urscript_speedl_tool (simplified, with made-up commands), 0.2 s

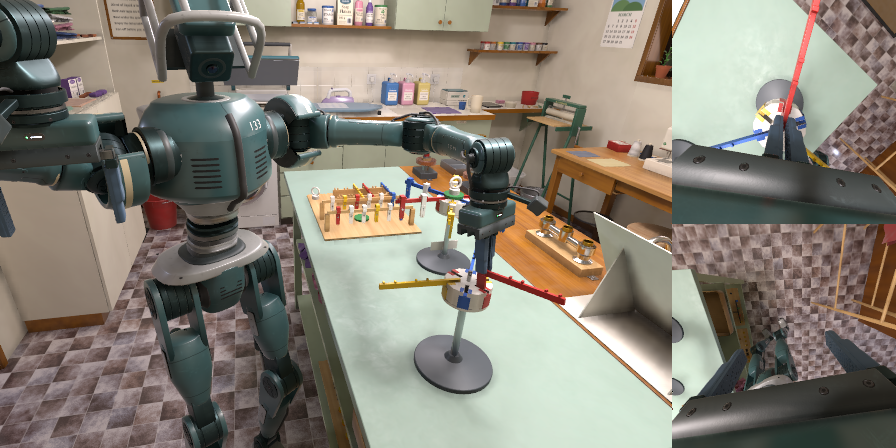R -328 221 456, 0 100 1, -93 0 -37, 110. L 292 403 666, 8 99 -11, -80 0 -60, 5. Base. Camera 1511, 1 44 90, 100 -3 0

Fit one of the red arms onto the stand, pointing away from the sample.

right: speedl(in_tool([0.000, 0.000, 0.000, 0.00, 0.00, 0.00]), a=5)
right: rq_move(0)
left: speedl(in_tool([-0.008, 0.002, -0.002, 0.00, 0.00, 0.00]), a=5)
left: rq_move(255)
set_base([0.000, 0.000, 0.00])
